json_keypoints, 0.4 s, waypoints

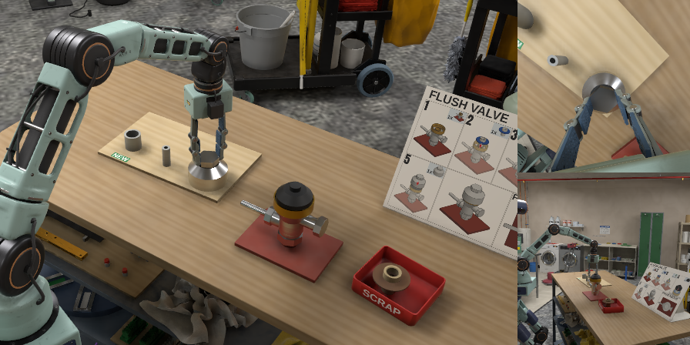R 585 160 89, -1 -1 -100, 97 -23 0, 46. Base. Camera -177 -844 1038, 53 57 -62, 76 -65 5
{"arm": {"points": [586.0, 160.6, 209.5, 553.3, 167.6, 89.6, 617.4, 152.3, 89.4]}, "base": [0.0, 0.0, 0.000]}

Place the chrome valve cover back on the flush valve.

{"arm": {"points": [587.1, 123.0, 276.0, 559.3, 125.6, 156.2, 613.3, 120.5, 155.9]}, "base": [-0.1, 0.0, 0.000]}
